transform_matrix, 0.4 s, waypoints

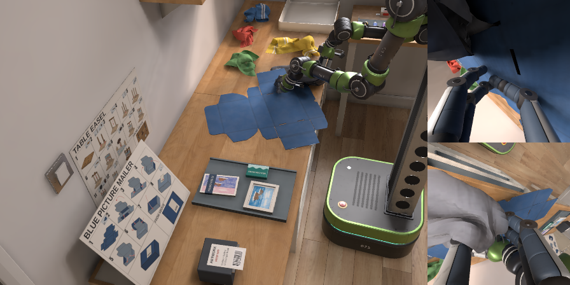R 364 -97 99, 17 49 -85, -50 79 35, 0, tips 0 -12 146, 12 0 146, -12 -1 146. L 557 -87 15, 51 -57 -64, 7 77 -63, 0, tips 0 -7 140, 12 -28 153, -12 -7 148. Base. Camera 185 1494 1221, 31 -65 -70, -93 -35 -10
right matrix: -0.848 -0.501 0.171 0.364 -0.368 0.790 0.490 -0.097 -0.381 0.352 -0.855 0.099; gripper: 0.000; thumb: 0.000 -0.012 0.146; index: 0.012 0.000 0.146; middle: -0.012 -0.001 0.146
left matrix: -0.857 0.072 0.511 0.557 -0.278 0.770 -0.574 -0.087 -0.435 -0.634 -0.640 0.015; gripper: 0.000; thumb: 0.000 -0.007 0.140; index: 0.012 -0.028 0.153; middle: -0.012 -0.007 0.148
base: 0.000 0.000 0.000

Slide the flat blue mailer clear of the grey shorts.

right matrix: -0.850 -0.501 0.165 0.345 -0.369 0.788 0.492 -0.092 -0.376 0.357 -0.855 0.100; thumb: 0.000 0.014 0.132; index: 0.012 -0.015 0.136; middle: -0.012 -0.017 0.137
left matrix: -0.866 0.058 0.497 0.551 -0.260 0.797 -0.545 -0.083 -0.428 -0.601 -0.675 -0.004; thumb: 0.000 0.000 0.143; index: 0.012 0.001 0.145; middle: -0.012 0.003 0.144
